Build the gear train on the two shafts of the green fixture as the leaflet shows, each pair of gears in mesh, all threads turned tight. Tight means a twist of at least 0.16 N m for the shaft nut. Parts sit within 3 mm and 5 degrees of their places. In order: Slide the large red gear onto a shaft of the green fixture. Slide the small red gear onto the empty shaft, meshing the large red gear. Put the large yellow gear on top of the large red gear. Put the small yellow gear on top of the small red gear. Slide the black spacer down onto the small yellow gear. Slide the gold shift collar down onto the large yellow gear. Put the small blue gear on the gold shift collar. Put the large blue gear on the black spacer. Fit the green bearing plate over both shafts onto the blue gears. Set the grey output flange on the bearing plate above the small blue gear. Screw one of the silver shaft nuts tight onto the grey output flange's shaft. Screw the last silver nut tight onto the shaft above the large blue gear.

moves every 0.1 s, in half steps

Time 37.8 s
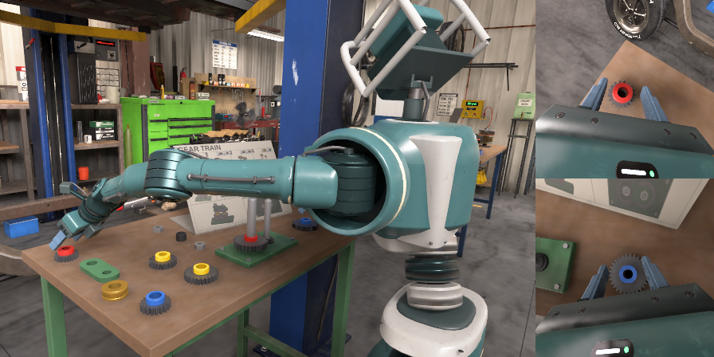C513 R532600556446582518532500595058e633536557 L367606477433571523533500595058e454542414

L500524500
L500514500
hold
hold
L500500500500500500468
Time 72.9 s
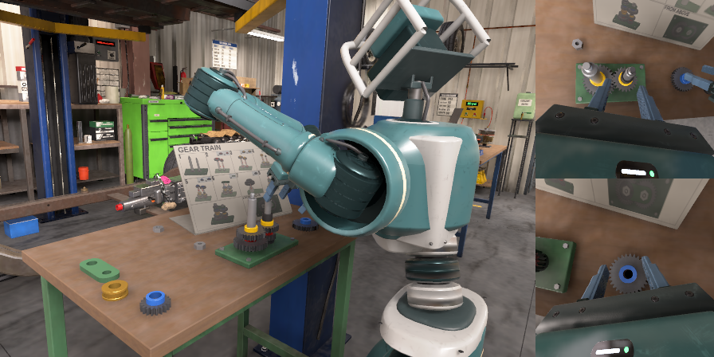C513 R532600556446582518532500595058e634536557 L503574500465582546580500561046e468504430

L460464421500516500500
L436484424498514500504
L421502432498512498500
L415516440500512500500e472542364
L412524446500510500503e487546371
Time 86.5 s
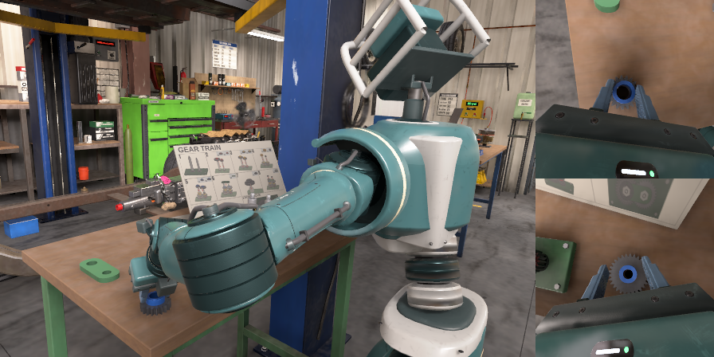C513 R532600556446582518532500595058e634536557 L441609425470582550586500552037e487542332

hold
hold
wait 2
L502476504
L509450511
L522430530
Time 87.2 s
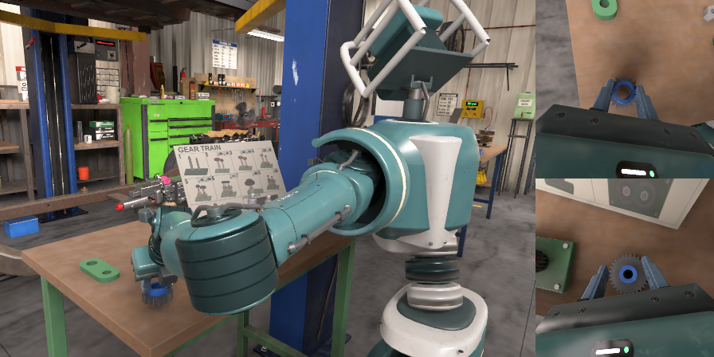C513 R532600556446582518532500595058e634536557 L443603427471582549586500552037e487543332

L534422550500502500500
L541422563500504500500
L545428567500506500500
L547434569
L545436573502506500500
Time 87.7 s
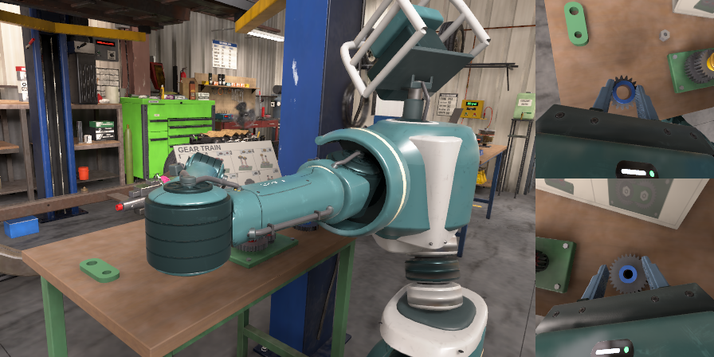C513 R532600556446582519532500595058e634536557 L454583444472582550587500549037e476538340

L546438575502506502500
L548440577500506502500e441450576
L550444577500508500500e450438586
L548446577500508500500e458440589
L550448579500506500500e465442597
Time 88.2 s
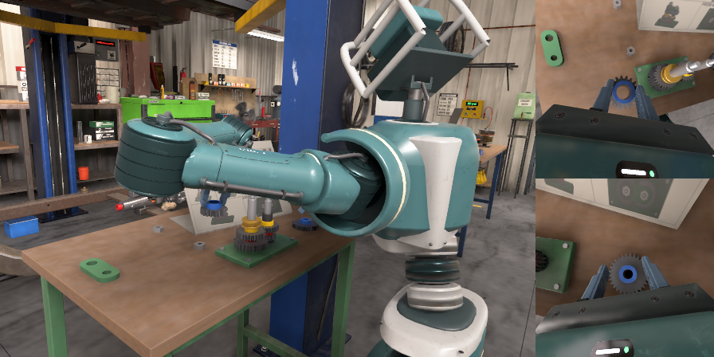C513 R532600556446582519532500595058e634537557 L467568465475582552590500543037e462524362

L552452580502506500500e473446598
L554458582502508500500e483450599
L554466582500510500500e491454603
L556480584500510500500e498460604
L554492582502508500500e501474600
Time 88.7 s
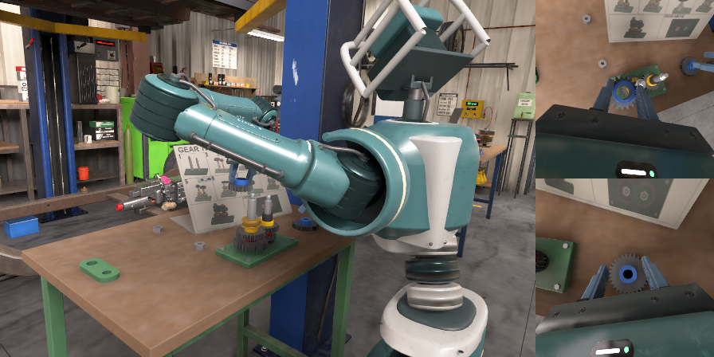C513 R532600556446582519532500595058e634536557 L480560486479582553593500537037e457510390

L545506565502506500500e504486580
L529514542502506500500
L515512519
L504504506
hold
hold
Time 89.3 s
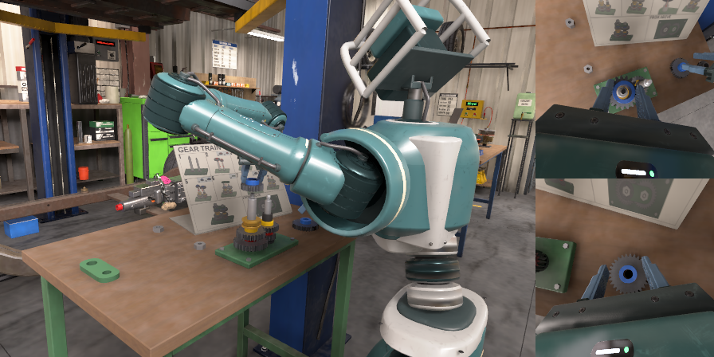C513 R532600556446582518532500595058e634536557 L487562497481582555594500533037e458509404

hold
L500498500
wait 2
L500502500
L502510502
L504520504
L502524504
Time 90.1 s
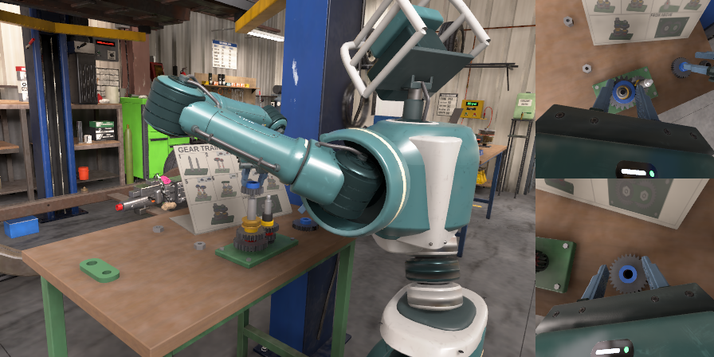C513 R532600556446582518532500595058e634536557 L488564497481582555594500533037e457510405

L500524502
L500522500
L500526500
L500540500
L500550500
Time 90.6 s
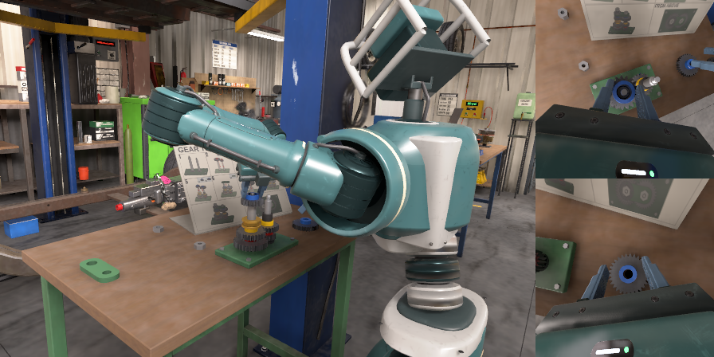C513 R532600556446582518532500595058e634536557 L488574498481582555594500533037e456514407

L500552500
L500544500
L500532500
L500520500
L500510500
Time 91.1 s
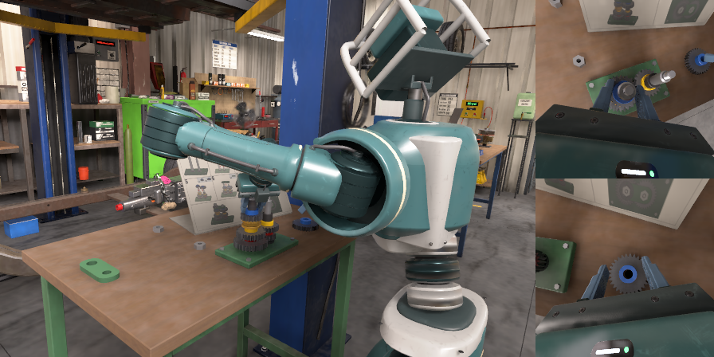C513 R532600556446582518532500595058e634536557 L488583498481581555594500533037e455521409

hold
hold
L500502500498500500516
hold
hold
L500498500
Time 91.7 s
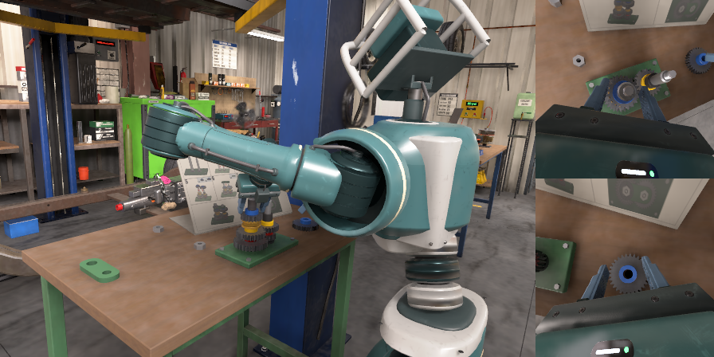C513 R532600556446582518532500595058e634536557 L488584498481582554594500533053e455521409

hold
hold
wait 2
L503474492500502500500
L503448480498508500500
L493444462492530499500
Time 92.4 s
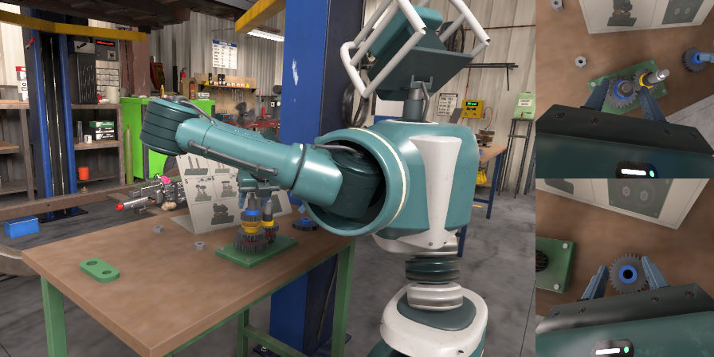C513 R532600556446582518532500595058e634536557 L488578496482582554595500530053e455518406

L480456447486552497500
L467474438484562499500
L457488437484564501500e502518414
L451500433484566501500e505522429
L445508430484566503504
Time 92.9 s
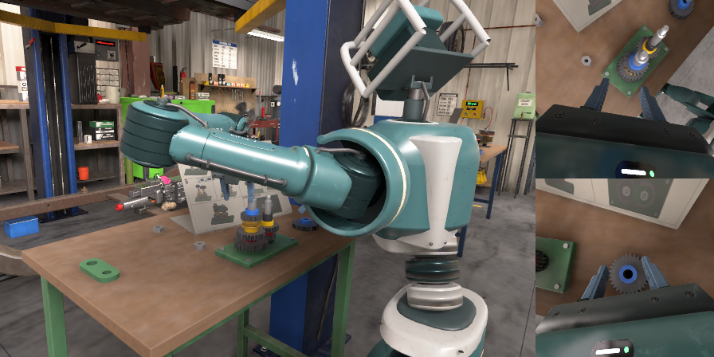C513 R532600556446582518532500595058e634536557 L479572479510589544597501476053e455520382

L438514426484566507500
L433518427485568509500
L431520427485568511500
L428524425487566513504
L428526425489566515500e505508482
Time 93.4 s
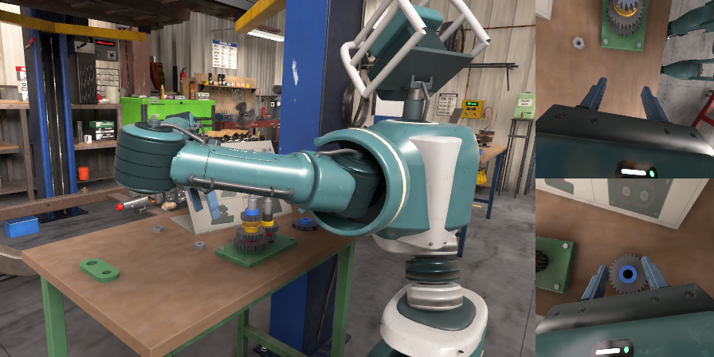C513 R532600556446582518532500595058e634536557 L463576461523595523569500428061e456527373

L426528425489566517500e505504484
L425528429491566519500
L425532429493566519505
L425532431495566518500
L425534431497568520504
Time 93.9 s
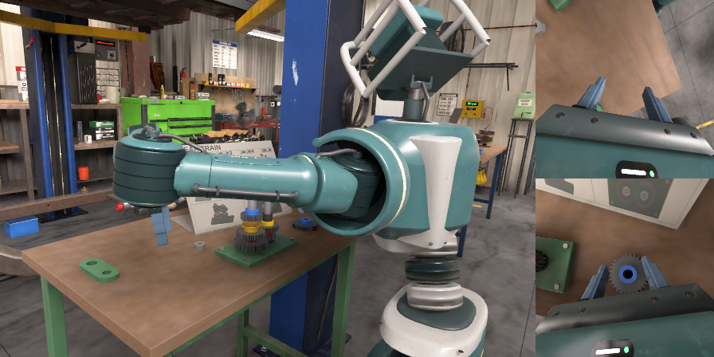C513 R532600556446582518532500595058e634536557 L441584439515599502508501400066e458530367

L427536435501566520500
L431538439503564518500
L442534448503556514500
L457528461503542512500
L476516480501524508500
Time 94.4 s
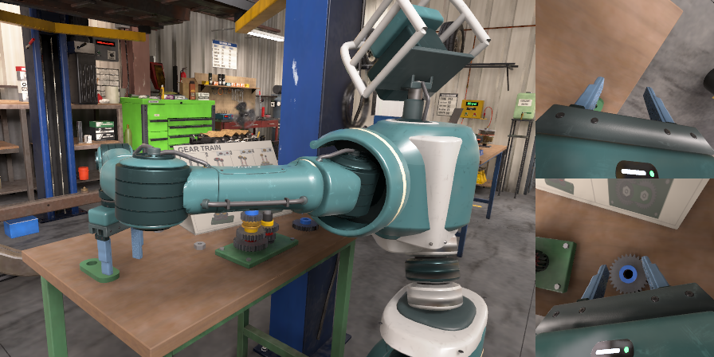C513 R532600556446582518532500595058e634536557 L425593424501600500456501410070e462534359

hold
L498500500
hold
R500502500
R502512500
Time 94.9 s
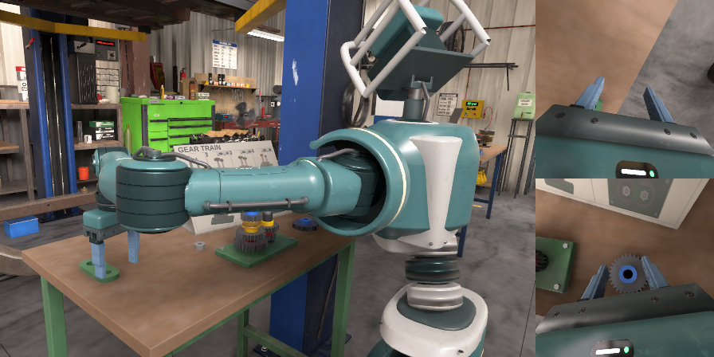C513 R532601556446582519532500595058e634536557 L424594423500600500452500412070e462534359

R506524498
R506530498
R506532498
R504530498
R502524498
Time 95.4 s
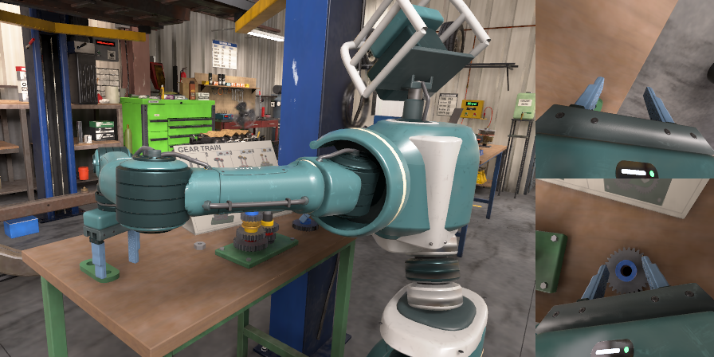C513 R534609555446582518532500595058e633538557 L424594423500600500452500412070e462534359

R500514500
hold
hold
R500500500500500500468
hold
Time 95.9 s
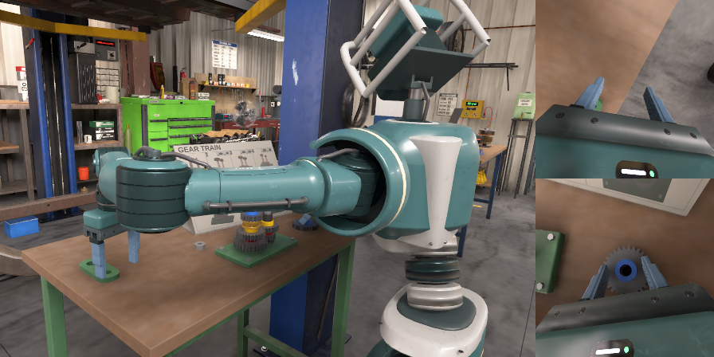C513 R534610555446582519532500595057e632539557 L424594423500600500452500412070e462534359

hold
hold
hold
hold
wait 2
R498476496
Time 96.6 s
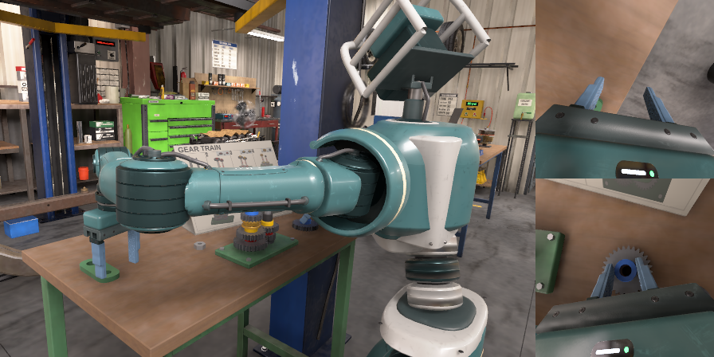C513 R534610555446582519532500595038e632539557 L424594423500600500452500412070e462534359

R493448490
R480422477502500502500e494476502
R473410460e478470508
R466406450502498502500e467466512 Le502498500
R462414447
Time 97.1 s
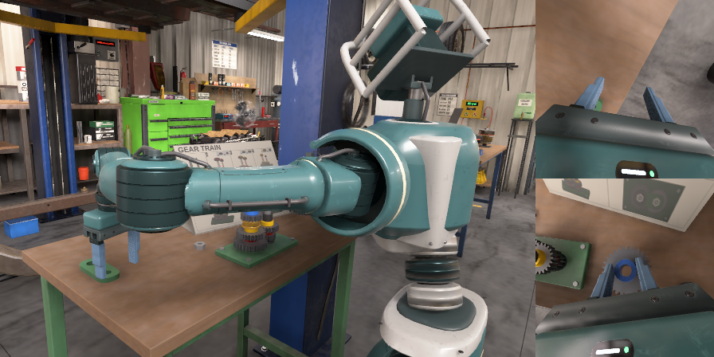C513 R529592548446582519532500595038e628533559 L424594423500600500453500412070e462534359

R458416445500496502500
R456422441
R453426437500496502500
R451432433500494502500
R449440430500494502500e413446494
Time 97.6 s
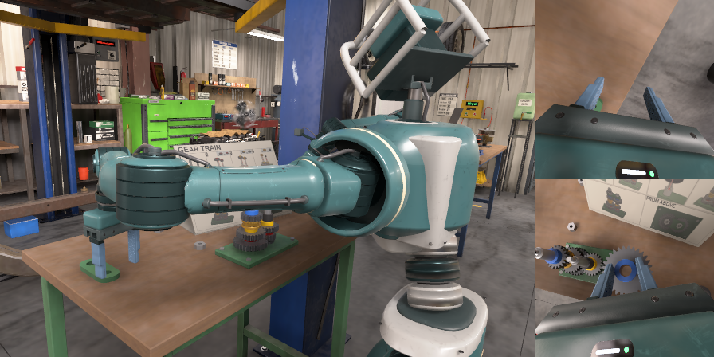C513 R516572532445582516529500596038e610521561 L424594423500600500452500412070e462534359

R446450426500494500500e409444489
R442466424500494502500e402454481
R442484424500494502500e402470479
R456502441e422484482
R471512462500496500500e449494486
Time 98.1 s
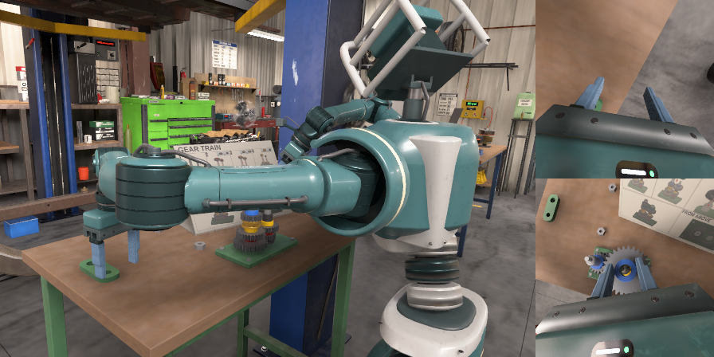C513 R501566513445582514524499597038e585511557 L424594423500600500452500412070e462533359

R487508481e475500494
R496502494e492500499
R500498498500500502500e500498500
Re502498500
hold
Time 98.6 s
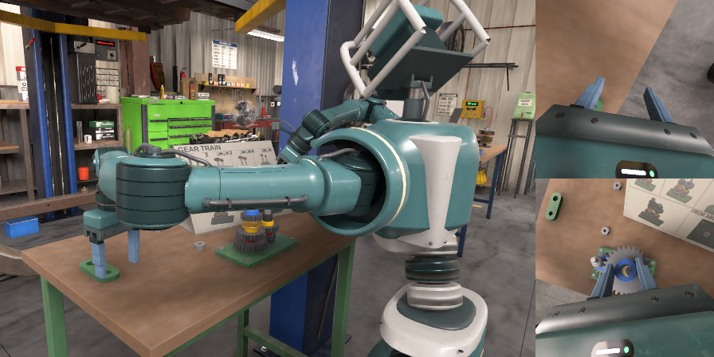C513 R499567510444582513523500597038e581511556 L424594423500600500452500412070e462533359

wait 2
R500502500
R498512502
R498518502
R500518502
R502518500
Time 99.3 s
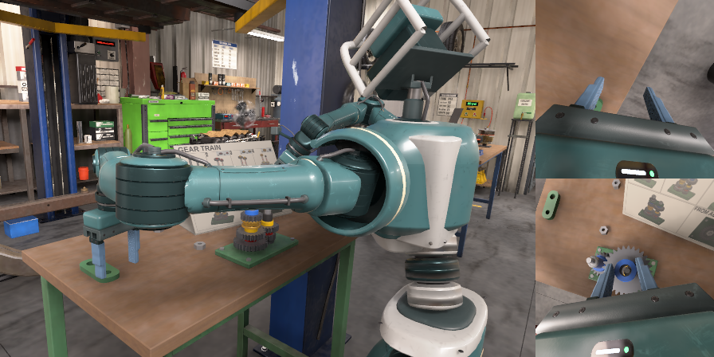C513 R499571511444582513523500597038e580513556 L424594423500600500452500412070e462533359

R502518500
R502520500
R502526498
R502526498
R502520498
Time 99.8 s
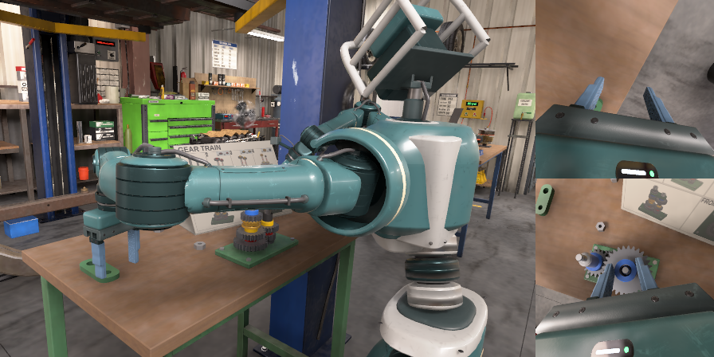C513 R499579511444582514523499597038e578517557 L424594423500600500452500412070e462533359

R502516498
R502514498
R502514498
R502512498
R502508498
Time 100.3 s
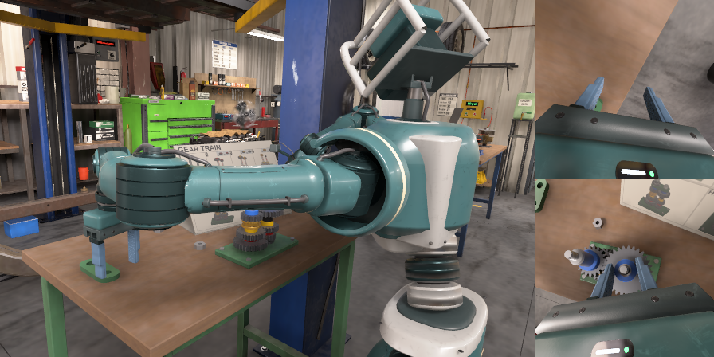C513 R499583511444582514523499597038e577520558 L424594423500600500452500412070e462533359

R502502498
hold
hold
R500502500500502500515
hold
hold
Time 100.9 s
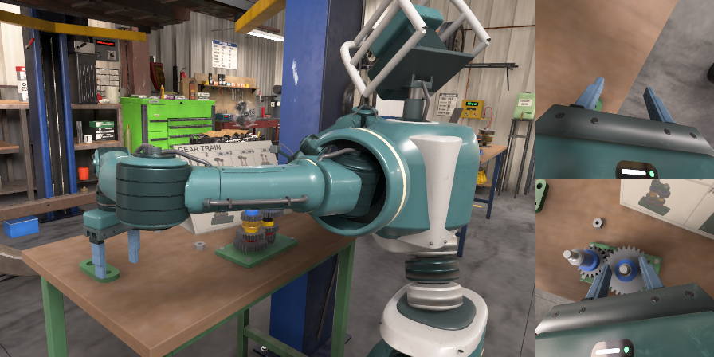C513 R499584511444582514524499597053e577521558 L424594423500600500452500412070e462533359

R502500500
hold
hold
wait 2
R508474497
R520450499
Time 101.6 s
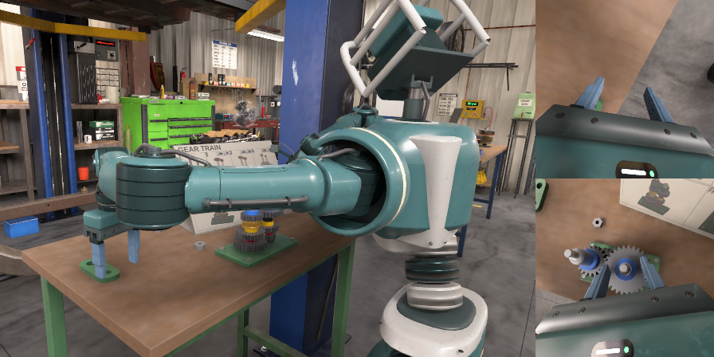C513 R499582510444582514524499597053e578520558 L424594423500600500452500412070e462533359

R541442515
R561450536e591480513
R568474557e614502518
R567504569e621528515
R564526576e621544507
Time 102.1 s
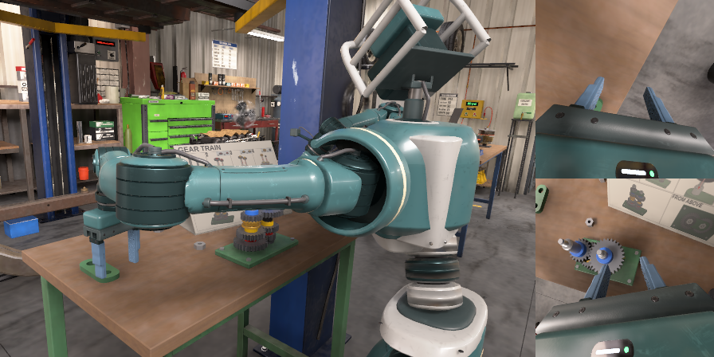C513 R513572519444582514524500597053e602519561 L424594423500600500452500412070e462533359

R562536576e616548496
R558540578
R556542576502500498503
R556544576
R556544576
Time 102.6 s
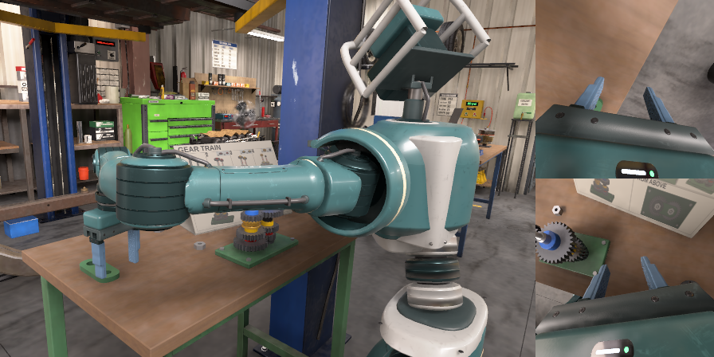C513 R531584542444582514523500597056e632532557 L424594423500600500452500412070e462534359

R554542576500500500500
R552542574
R540534559
R529522542
R516510521
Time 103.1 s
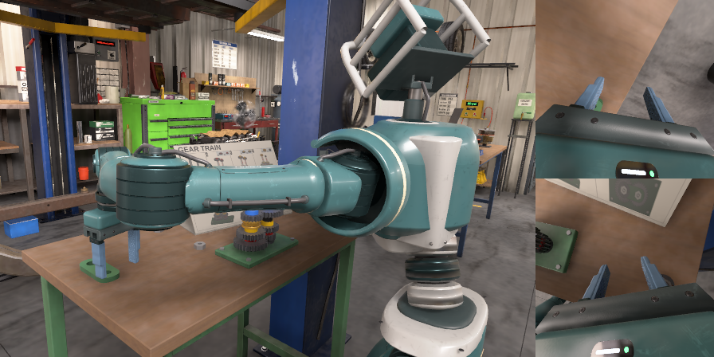C513 R543593559444582514523500597056e648539548 L424594423500600500452500412070e462534359

hold
R500500500
R498500500
B501501499
B508505491
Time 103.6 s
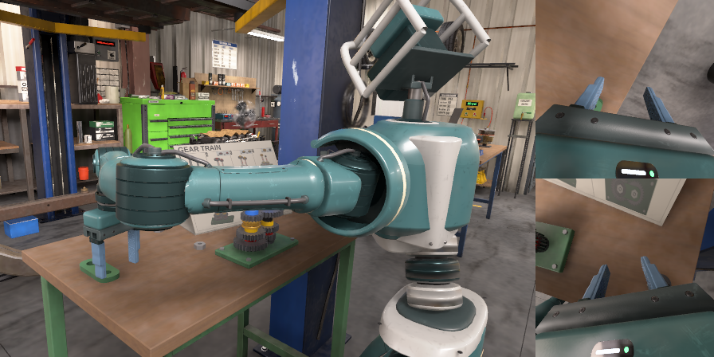C513 R543594559444582514523500597056e648539548 L424594423500600500452500412070e462534359

B521512476
B534518461
B543523452
B544523452
B538520458
